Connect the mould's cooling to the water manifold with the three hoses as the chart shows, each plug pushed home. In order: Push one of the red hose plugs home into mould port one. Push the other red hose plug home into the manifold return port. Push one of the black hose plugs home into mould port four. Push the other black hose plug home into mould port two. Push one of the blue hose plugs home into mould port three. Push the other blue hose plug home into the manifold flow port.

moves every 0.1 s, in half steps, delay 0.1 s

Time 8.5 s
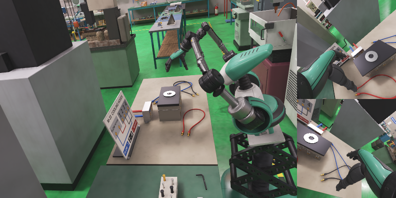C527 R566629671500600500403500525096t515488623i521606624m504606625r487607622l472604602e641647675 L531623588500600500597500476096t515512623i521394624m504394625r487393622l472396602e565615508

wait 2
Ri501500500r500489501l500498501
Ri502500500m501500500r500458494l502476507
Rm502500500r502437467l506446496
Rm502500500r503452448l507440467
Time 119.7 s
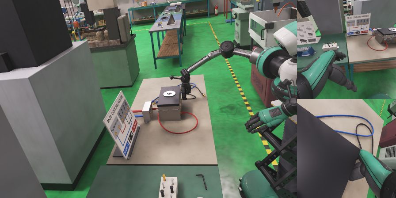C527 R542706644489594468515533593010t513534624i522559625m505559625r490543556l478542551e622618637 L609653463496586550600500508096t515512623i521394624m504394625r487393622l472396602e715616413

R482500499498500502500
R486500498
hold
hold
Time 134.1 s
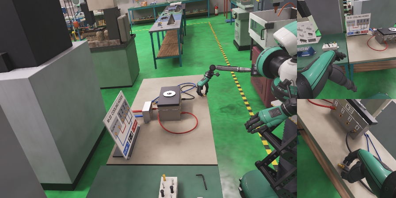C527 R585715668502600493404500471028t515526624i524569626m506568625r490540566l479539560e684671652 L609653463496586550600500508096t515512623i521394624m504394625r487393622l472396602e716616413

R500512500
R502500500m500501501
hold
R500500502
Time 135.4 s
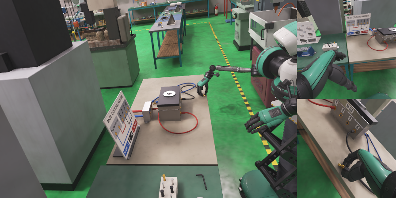C527 R585715668502600493404500471015t515531624i524561626m506561625r490540566l479539560e684671652 L609653463496586550600500508096t515512623i521394624m504394625r487393622l472396602e715616413

Rt500499500i500499499m500498500
Rt501509497i499495498m500497498l500500499
Rt502519494i498492497m500494497r500500498l500500497
Rt503527490i497488496m499490495r500500497
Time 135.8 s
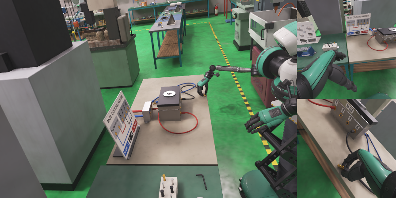C527 R585715668502600493404500471012t515532624i524558625m506559625r490540566l479539559e684671652 L609653463496586550600500508096t515512623i521394624m504394625r487393622l472396602e715616413

R500488500500502500500t503525490i498487495r500500497l501501497
R500458498500506500500i498486495m499489495r500500497
R497434492500512498500r500500497l501501498
R490432479499524496500r500500497l500500498
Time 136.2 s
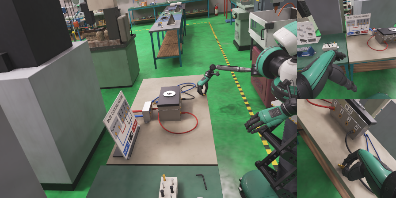C527 R585710667502600493403500474010t515534624i524558626m506559625r490540562l479540555e685669653 L609653463496587550600500508096t515512623i521394624m504394625r487393622l472396602e715616413

R486444468499534494500
R483458460499538494500r500501497l500500498
R483468458499538492500
R483470458499538492500
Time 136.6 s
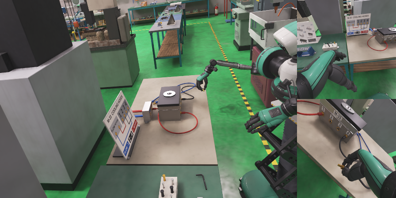C527 R582699661504600492400504498010t515534624i524558626m506559625r490540558l479540553e684667654 L609653463496586550600500508096t515512623i521394624m504394625r487393622l472396602e715616413

R483470458499538494500r500501499l500501498
R483470460499538494500
R483470460499538494500
R483470460499538492500r499501499
